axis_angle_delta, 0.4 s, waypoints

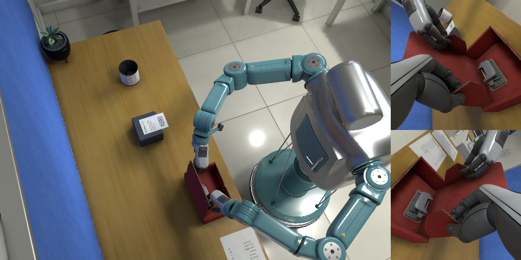R 622 -53 178, 26 -4 -97, 18 98 0, 1, tips 15 40 122, 21 55 123, 4 57 124. L 609 124 178, 25 8 -97, -31 95 0, 0, tips 15 -40 123, 21 -54 124, 5 -56 124. Base. Camera 860 402 1600, -18 -39 -90, -95 31 6

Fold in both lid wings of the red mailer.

right position: -2.2 -0.1 -1.1; rotation: 0.05 -0.99 0.09 12.3; gripper: 0.0; thumb: 0.2 0.8 -0.2; index: 0.0 -0.3 -0.1; middle: 0.0 -0.1 0.0
left position: -2.1 -0.2 -1.1; rotation: 0.08 -0.99 -0.06 12.3; thumb: 0.2 -0.8 -0.2; index: 0.0 0.4 -0.1; middle: 0.0 0.1 -0.1
base: 0.0 0.0 0.0
